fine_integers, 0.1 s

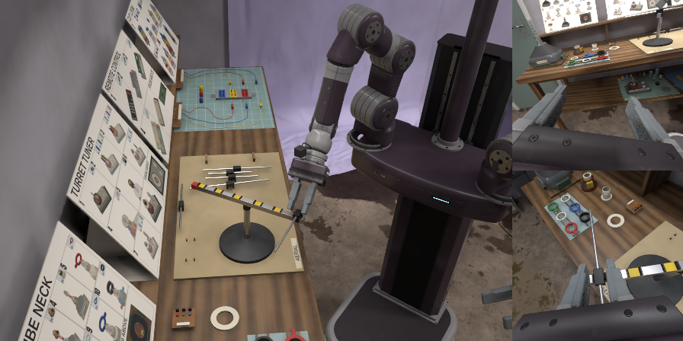R 385 -219 205, 69 14 -70, 20 -98 0, 29. L 314 294 113, 67 -71 -22, -73 -59 -35, 94. Base. Camera 1255 293 1075, -64 -48 -60, -60 80 1
38519,-21863,20488,-28140,-2853,-11716,2874,31401,29392,11332,18754,-12565,17675,9400,0,0,0

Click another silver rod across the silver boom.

36962,-23467,21790,-28145,-2858,-11714,2874,31375,29398,11342,18760,-12581,17673,9400,8,2,3
